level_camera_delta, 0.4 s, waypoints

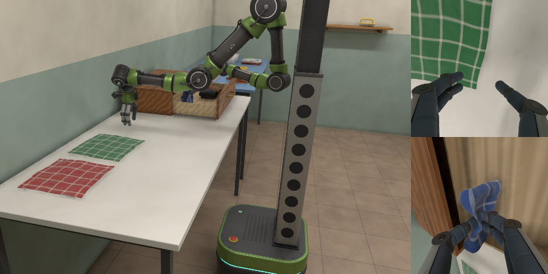R -70 507 2032, -56 82 13, 80 57 -19, 0, tips 0 -9 146, 12 5 147, -12 6 147. L -340 541 1558, -1 100 0, 23 0 97, 57, tips 0 37 146, 12 -36 147, -12 -37 147. Base. Camera 642, 1 37 93, 100 -3 0

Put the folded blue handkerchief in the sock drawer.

R543534490496500485500t500511495i500491496m500490496 L500500500500500500501t500500500i500501500m500500500 B500500500
